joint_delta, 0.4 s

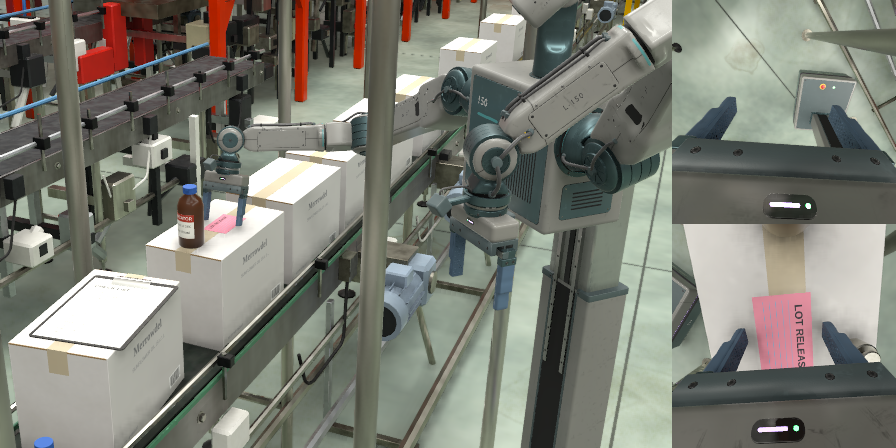R joints 11 61 65 74 -82 -66, 500 -704 280, 20 20 -96, 68 -73 -1, 88. L joints -16 145 122 133 -50 23, 450 377 582, 0 0 -100, 0 -100 0, 110. Torso joints 796. Camera 1172 1369 1178, -40 -83 -39, -90 42 3

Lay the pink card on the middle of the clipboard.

R506486485487505489500 L499503499503502499500
